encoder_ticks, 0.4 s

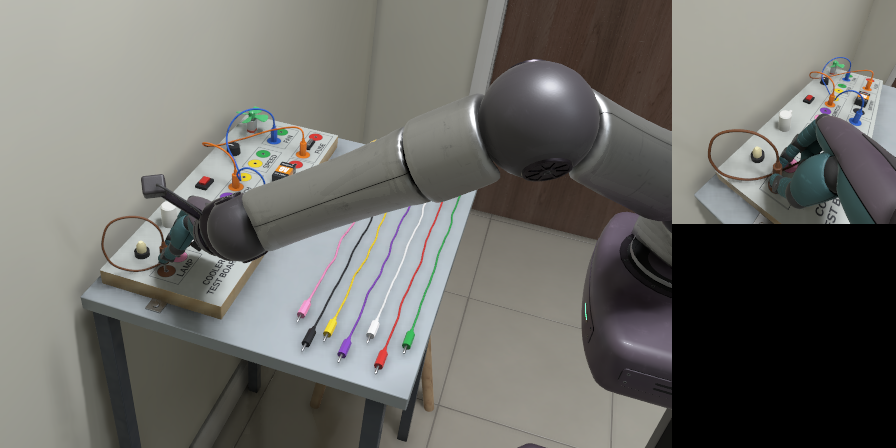R joints -46 62 -37 78 -34 31 145, 715 131 885, 56 8 -83, 26 -96 8, 1, tips 15 34 124, 16 57 126, 7 45 65, -10 42 58, -22 41 53. Torso joints 670. Base. Camera 288 787 1534, 22 -76 -61, -94 -32 7
1526,2755,1630,2934,1659,2404,3698,1,15,34,124,16,57,126,7,45,65,-10,42,58,-22,41,53,670,0,0,2048

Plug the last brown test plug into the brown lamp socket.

1473,2807,1572,2927,1632,2430,3746,0,17,41,122,17,50,124,7,45,65,-10,42,58,-21,41,53,670,0,0,2048
